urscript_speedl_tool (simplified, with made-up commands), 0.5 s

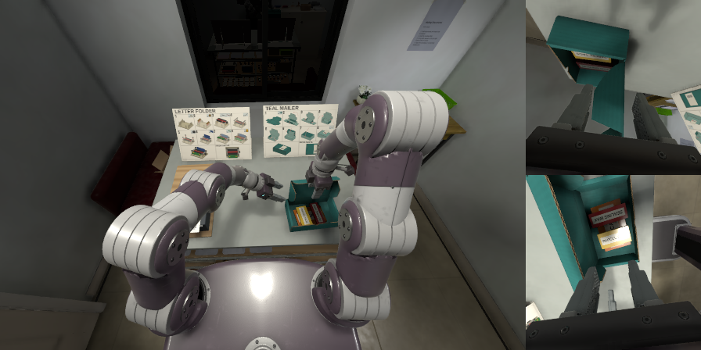R 196 611 393, 1 100 2, 11 2 -99, 42. L 78 712 445, 75 65 7, -9 0 100, 57. Base. Camera 865, 0 79 61, 100 0 0

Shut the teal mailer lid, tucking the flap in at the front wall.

right: speedl(in_tool([-0.004, -0.143, 0.016, 0.12, 0.00, 0.00]), a=5)
right: rq_move(141)
left: speedl(in_tool([0.001, 0.002, 0.001, 0.00, 0.00, 0.00]), a=5)
left: rq_move(100)
set_base([0.000, 0.000, 0.000])
